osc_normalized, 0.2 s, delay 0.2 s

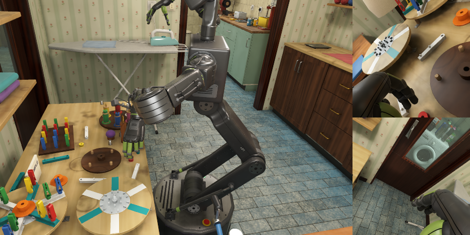R 286 -400 1207, 0 0 -100, 100 0 0, 96, tips 15 -12 123, 21 106 124, 4 106 125, -13 107 122, -28 104 102. L 296 345 822, 0 0 -100, -6 -100 0, 32, tips 15 -23 125, 23 -70 125, 6 -70 125, -10 -40 66, -21 -39 59. Base. Camera 99 1139 1437, 3 -87 -49, -100 -6 5

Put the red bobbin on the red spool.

[0.000, 0.000, 0.000, 0.000, 0.000, 0.000, -1.00, 0.000, 0.000, 0.000, 0.000, 0.000, 0.000, 0.000, 0.000, 0.000, 0.000, 0.000, 0.000, 0.000, 0.000, 0.000, 0.005, -0.002, -0.004, 0.000, 0.000, 0.000, 0.34, 0.000, 0.000, 0.000, 0.000, 0.000, 0.000, 0.000, 0.000, 0.000, 0.000, 0.000, 0.000, 0.000, 0.000, 0.000, 0.000, 0.000, 0.000]
